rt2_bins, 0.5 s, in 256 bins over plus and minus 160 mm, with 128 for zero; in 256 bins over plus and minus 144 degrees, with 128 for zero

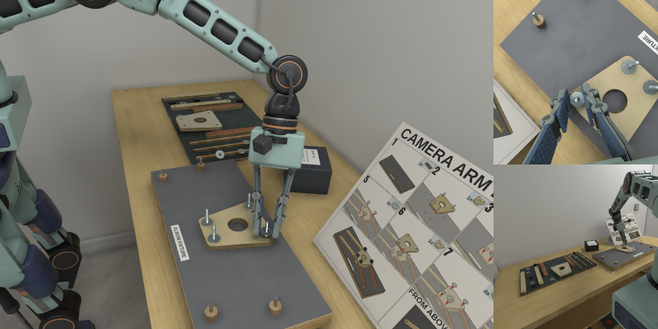R 545 -431 78, -18 -29 -94, -86 51 0, 23. Base. Camera 302 -897 541, 33 78 -53, 93 -36 5

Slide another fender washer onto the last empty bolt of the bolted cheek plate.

0 128 128 121 128 128 128 220 128 128 128
